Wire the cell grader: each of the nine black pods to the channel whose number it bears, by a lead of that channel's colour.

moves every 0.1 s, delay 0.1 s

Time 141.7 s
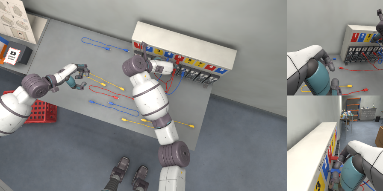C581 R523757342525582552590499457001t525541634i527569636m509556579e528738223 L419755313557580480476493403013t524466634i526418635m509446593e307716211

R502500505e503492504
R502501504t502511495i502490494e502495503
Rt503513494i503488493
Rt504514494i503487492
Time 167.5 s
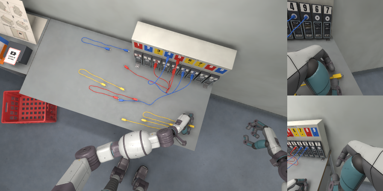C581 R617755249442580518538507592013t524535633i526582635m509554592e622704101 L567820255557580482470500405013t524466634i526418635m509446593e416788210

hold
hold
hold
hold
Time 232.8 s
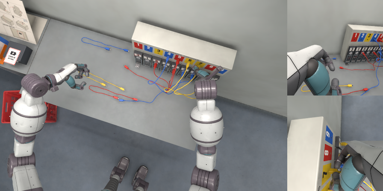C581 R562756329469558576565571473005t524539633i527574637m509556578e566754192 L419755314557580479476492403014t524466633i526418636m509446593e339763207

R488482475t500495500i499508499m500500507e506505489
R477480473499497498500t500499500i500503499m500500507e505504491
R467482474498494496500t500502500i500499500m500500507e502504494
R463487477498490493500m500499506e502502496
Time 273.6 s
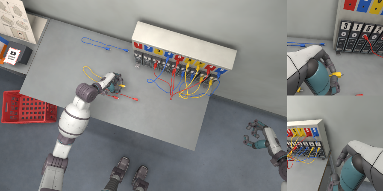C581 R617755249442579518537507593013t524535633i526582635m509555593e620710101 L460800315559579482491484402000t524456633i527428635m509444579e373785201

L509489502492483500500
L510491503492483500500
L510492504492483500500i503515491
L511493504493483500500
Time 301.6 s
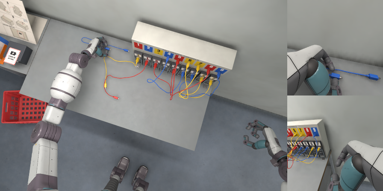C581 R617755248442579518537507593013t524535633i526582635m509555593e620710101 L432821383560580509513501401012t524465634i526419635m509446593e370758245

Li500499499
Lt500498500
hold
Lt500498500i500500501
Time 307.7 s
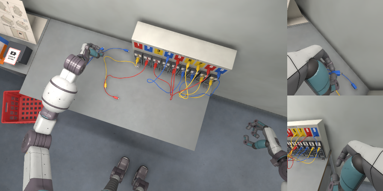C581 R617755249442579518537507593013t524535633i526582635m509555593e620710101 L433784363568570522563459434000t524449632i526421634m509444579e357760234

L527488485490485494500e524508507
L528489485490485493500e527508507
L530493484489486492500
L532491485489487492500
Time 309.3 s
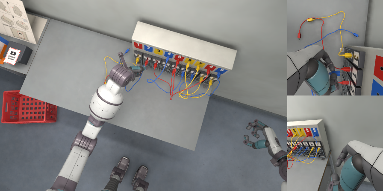C581 R617755249442579518537507593013t524535633i526582635m509555593e620710101 L497778334579549536551414506000t524450632i526421634m509444578e412777231

L548516487e512498502
L542516491t501494497i501506498e518498500
L536516496t501492496i501508497e521499498
L527511503t501490495i501509496e518497502
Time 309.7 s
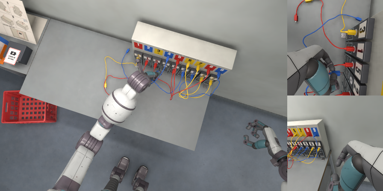C581 R617755249442579517537507593013t524535633i526582635m509555593e620710101 L517784329579549536551414506000t524450632i526421634m509444578e420777231

L518508508t502489494i502511495e513495505
L509503507t502487493i502512495
Lt502491495i502509496
Lt501493496i501507497
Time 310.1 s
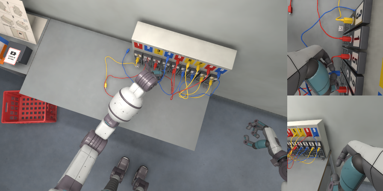C581 R618754249442579518537507593013t524535633i526582635m509555593e620710101 L524787331580549536551414506000t524449632i526421634m509444578e426776233

Lt501494497i501506498
hold
hold
hold
L501500505501501499500
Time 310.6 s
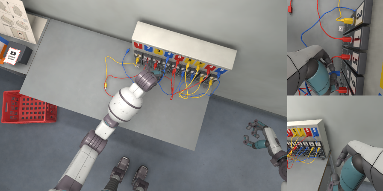C581 R617755249442579518537507593013t524535633i526582635m509555593e620710101 L523787331580549536550414506000t524450632i526421635m509444578e426776232

L502499509502503499500
L502499509
L502500506501501500500
L503500505
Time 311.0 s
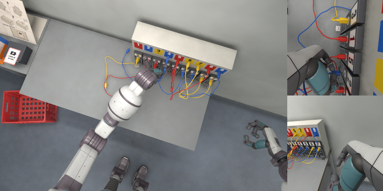C581 R617755249442579518537507593013t524535633i526582635m509555593e620710101 L524787334581548534550413503000t524450632i526421635m509444578e426775234

L502500505
L502499506
L501501505
L501501504t502492496i501508497
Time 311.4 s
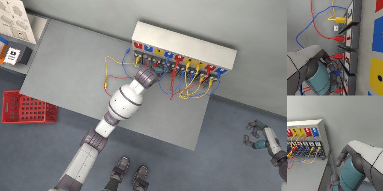C581 R617755249442579518537507593013t524535633i526582635m509555593e620710101 L525787336581548534550413503000t524449632i526421635m509444578e427774235

L501501502t502490495i501510496
Lt503489494i502511495
Lt503487493i502513494
Lt504486492i503514493
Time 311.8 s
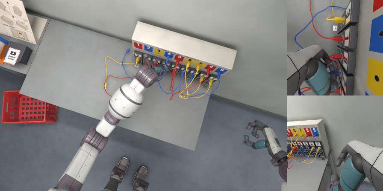C581 R617755249442579518537507593013t524535633i526582635m509555593e620710101 L525787336581548535550413503000t523449632i526421635m509444578e427773235

Lt503486492
hold
hold
hold
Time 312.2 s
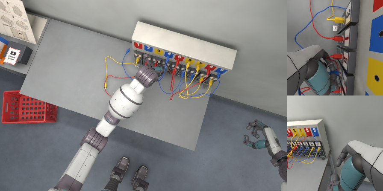C581 R617755249442579518537507593013t524535633i526582635m509555593e620710101 L525787336581547535550413503000t523449632i527421634m509444578e427773235

hold
Lt504483491i502517492m500500501
L500501501501499500500t506476485i504524487
Lt506475484i505525486
L501501501
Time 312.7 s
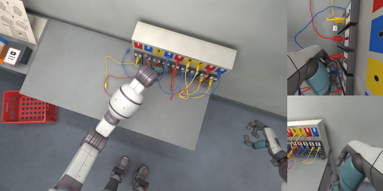C581 R617755249442579518537507593013t524535633i526582635m509555593e620710101 L525786337581547535550413502000t522449632i526421635m509444579e427774235

L502501502t506474483
L502501504
L502501506
L503501507
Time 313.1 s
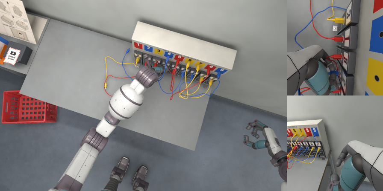C581 R617754249442579518537507593013t524535633i526582635m509555593e620710101 L525786337581547536550413502000t522449632i526421635m509444579e427773235

L504501508
L503501509t508475483i506526484
L502501508
L502501507
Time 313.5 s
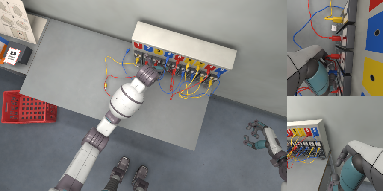C581 R617754248442579518537507593013t524535633i526582635m509555593e620710101 L526787339581547536550413502000t519448632i526420635m509444579e428773236

L502501507
hold
hold
L500501504t509476485
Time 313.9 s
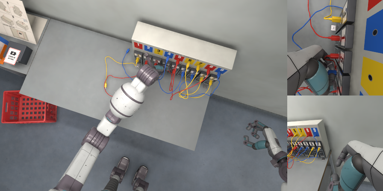C581 R617754248442579518537507593013t524535633i526582635m509555593e620710101 L526787339580547536550413503000t519448631i526420635m509444579e429772237

L499501502t508485490i504520489m500501503
Lt505504498i501507496m500500507
L500501502t503517502i500497500m500501512
L500500502t503519502i499494500m500501512
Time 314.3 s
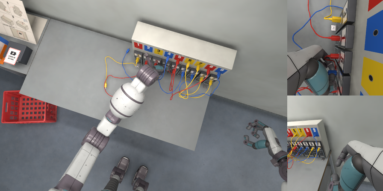C581 R617754249442579518537507593013t524535633i526582635m509555593e620710101 L526787339580547536550413503000t520449631i526421635m509445582e429773236

Lt502518503i499493501m499500509
Lt501507501i499495501
Lm500500501
L500501499t502500500m500500499
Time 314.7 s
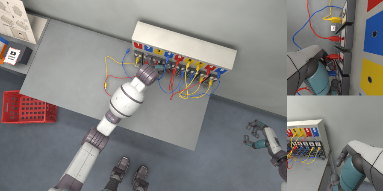C581 R617755249442579518537507593013t524535633i526582635m509555593e620710101 L526787339581547536550413502017t523468633i525415635m508445594e429772236

L500504498
L499505496501499500500m500500499
L498504493t499500500i500502500
L498504491e493506494
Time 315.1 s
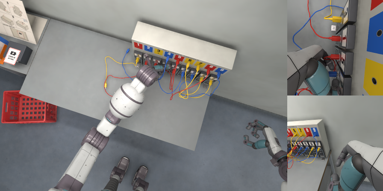C581 R617755249442579518537507593013t524535633i526582635m509555593e620710101 L526788339580547536550413502017t525468633i525414636m508445593e428773235

L497505492500499499500e493505495
L497505492
L498503493
L499502495
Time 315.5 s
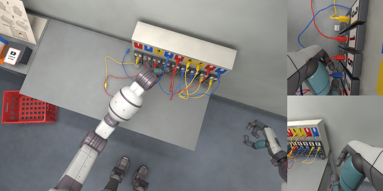C581 R617755249442579518537507593013t524535633i526582635m509555593e620710101 L525790335580546538549413502017t524468633i525416636m508446593e426776232

hold
L500500500
hold
hold
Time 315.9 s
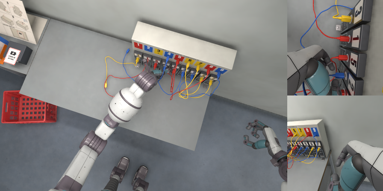C581 R617755249442579518537507593013t524535633i526582635m509555593e620710101 L524790334580546538549413502017t524468633i525416636m508446593e425776231

hold
L499500497501499500500i500502500
L499500494t501496500i501505500
L500500495500499501500i501506500
Lt500496500i501506500
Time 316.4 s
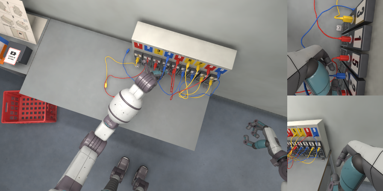C581 R617755249442579518537507593013t524535633i526582635m509555593e620710101 L524791333580546539549413502015t524467633i526418636m508446593e424777230

Li501506500
Lt500498500i501506500
Lt500498500i500506500
Lt500497500i500506500
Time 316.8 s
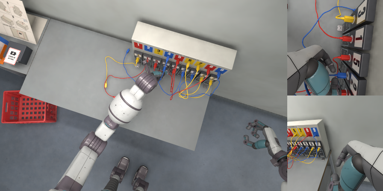C581 R617755249442579518537507593013t524535633i526582635m509555593e620710101 L524790332580547539550413502007t524463633i527426636m508446593e425777230

Lt500496500i501506500
Lt500496500i501506500
Lt500495500i501506499
Lt500500499i500502499
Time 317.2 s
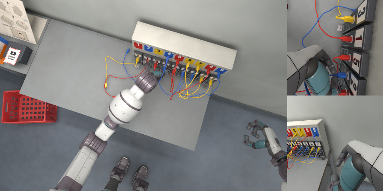C581 R617755249442579518537507593013t524535633i526582635m509555593e620710101 L524790332580546539550413502000t524459634i528433636m508446593e425777230

Lt501492497i501507496m500500499
L499499500498500500500t502482491i503516489m500500496
L499498500495501501500t504472485i506524483
L499497501494502502500t505470482i506525481m500500496
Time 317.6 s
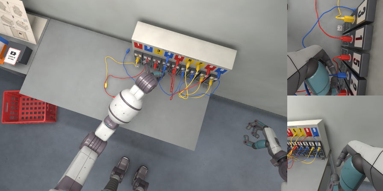C581 R617755249442579518537507593013t524535633i526582635m509555593e620710101 L524790332580547538550413503000t524458634i528435635m508446591e425777230

L500497502495502502500t505472483i505523483m500500496
L501498503497501501500m500500496
L502499506m500500496
L502499508i505523484m500500496
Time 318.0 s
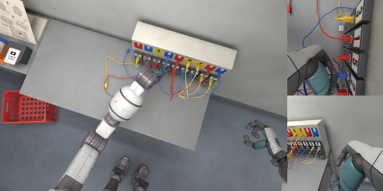C581 R617755249442579518537507593013t524535633i526582635m509555593e620710101 L524790332579551533552415508000t523453632i529439632m509445586e427775233

L503499511m500500496
L504500514
L505500516m500499497
L506500517500500500500
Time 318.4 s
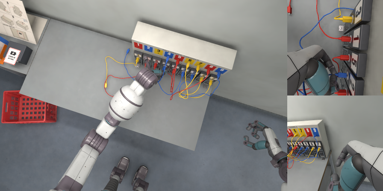C581 R617754248442579518537506593013t524535633i526582635m509555593e620710101 L524789332579551533552415508000t523453632i529438632m509445581e428774234

L506500519
hold
L503500516
L501500511
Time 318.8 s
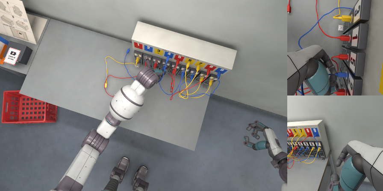C581 R617754248442579518537506593013t524535633i526582635m509555593e620710101 L525789333579551534552415508000t522452631i529437632m509444579e428774234

L500500505
L500500504
hold
hold
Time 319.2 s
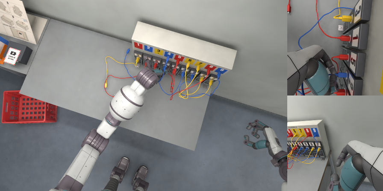C581 R617754249442579518537507593013t524535633i526582635m509555593e620710101 L524790333579551534551415508000t522453632i529438633m509444579e428775234

hold
L500500503500500500500t506474484m500500499
L500500501t505483490i503514490m500500502e497499502
Lt503499498i500495499m500502508
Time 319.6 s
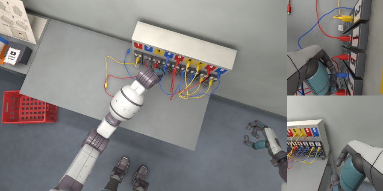C581 R617755248442579518537507593013t524535633i526582635m509555593e620710101 L524790333579551534552415508000t522453632i529438633m509444579e428775234

L500499501500500500500t503511502i498482501m500501513
L499500499t503514503i497480502m500500511
L498499498t502514503i497483502m500499509
L493494497501500500500t501507500i499494501m500499506
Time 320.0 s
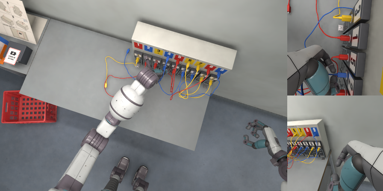C581 R617755249442579517537507593013t524535633i526582635m509555593e620710101 L524790333579551534552415508006t524461633i527423634m509446591e427774234

L486489496502500499500t500501499i500500501
L477484494502499499500t500498499i500502500m500500501
L470480494502499499500m500501498
L461479499m500501497
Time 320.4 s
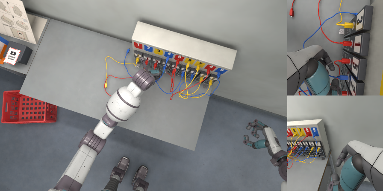C581 R617755249442579517537507593013t524535633i526582635m509555593e620710101 L519786331579550536551414507015t524467633i526418636m509445596e423776232

L454479506501501500500e468499505
L451478509500503502500e465494511
L449477509500505505500m500500499e465490515
L451477509501509509500e465485518
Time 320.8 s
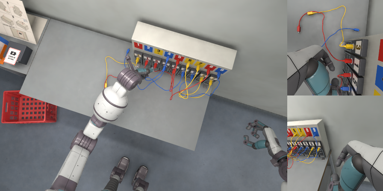C581 R617755249442579518537507593013t524535633i526582635m509555593e620710101 L500777332579550536552415505013t524465633i526418635m509446594e410776233

L455481510503512512500e465481521
L460489514504513514500e466479521
L464498518504513514500
L468504522506513514500
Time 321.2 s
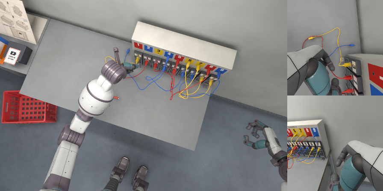C581 R617755249442579518537507593013t524535633i526582635m509555593e620710101 L481770336575561526565424493013t524465633i526418635m509446593e396769241

L473508524507513514500
L476511524508512513500
L479513524509512512500
L481517523511511512500
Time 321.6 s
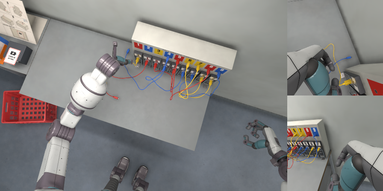C581 R617755249442579518537507593013t524535633i526582635m509555593e620710101 L468774346566573519575440473013t524465633i526418635m509446593e385762247

L484518523512511511500e479491502
L486520523513511511500
L488522524513510510500
L491526523514510510500
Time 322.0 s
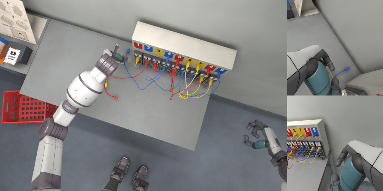C581 R617755249442579518537507593013t524535633i526582635m509555593e620710101 L461782356556580521577459451013t524465633i526418635m509446593e377758248

L494530522515510509500
L498535521516510508500
L501538520515509507500e498507492
L505539516514508506500e502508492
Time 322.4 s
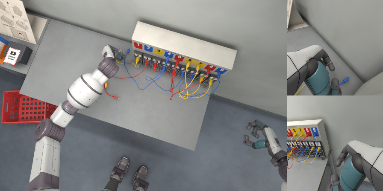C581 R617755249442579518537507593013t524535633i526582635m509555593e620710101 L457795366548583530573481434013t524465633i526418635m509446593e374758246

L507538511513507505500e506510492
L507534506509505503500
L506527503505502501500
L504515501
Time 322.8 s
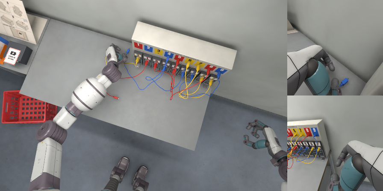C581 R617755249442579518537507593013t524535633i526582635m509555593e620710101 L459810372545581538566499425013t524465633i526418635m509446593e376761244

L502505500501500499500
hold
hold
hold
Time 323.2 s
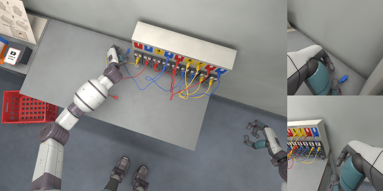C581 R617755249442579518537507593013t524535633i526582635m509555593e620710101 L460814372545580539565500424013t524465633i526418635m509446593e377763243

hold
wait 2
L500499500
hold
hold
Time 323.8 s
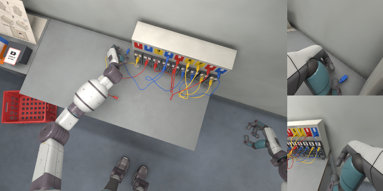C581 R617755249442579518537507593013t524535633i526582635m509555593e620710101 L460814372546580539566500424013t524465633i526418635m509446593e377763243

hold
L506503504
L511505508
L514508510
L513511510
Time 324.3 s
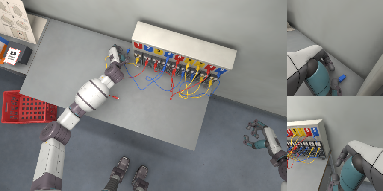C581 R617754249442579518537507593013t524535633i526582635m509555593e620710101 L462815374546580539565500424013t524465633i526418635m509446593e380763244

L511513508
L507512506
L503511502
L501508501e503499501
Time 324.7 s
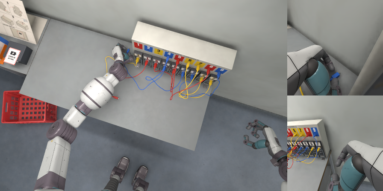C581 R617755249442579518537507593013t524535633i526582635m509555593e620710101 L467820377546580539565500424013t524465633i526418635m509446593e388764246

L500504500
hold
hold
L500501500
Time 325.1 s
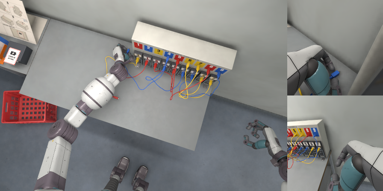C581 R617755249442579518537507593013t524535633i526582635m509555593e620710101 L467822377546580539566500424013t525465633i526418635m509446593e389763246

hold
L500502500t499501501
L500504500
Lt498501501
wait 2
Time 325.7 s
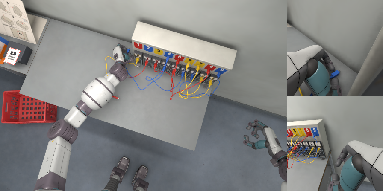C581 R617755248442579518537507593013t524535633i526582635m509555593e620710101 L467822377546580539566500424012t525465633i526418635m509446593e389763246

hold
Lt498500501i500501500
Lt499496500i501505500
hold
Li501505500
Li500505500
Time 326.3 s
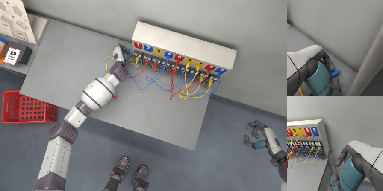C581 R617755248442579518537507593013t524535633i526582635m509555593e620710101 L467822377546580539566499424009t526463633i526422635m509446593e389764246

hold
Lt498498501i500505501
Lt498497500i500505500
Lt498501500i500500499
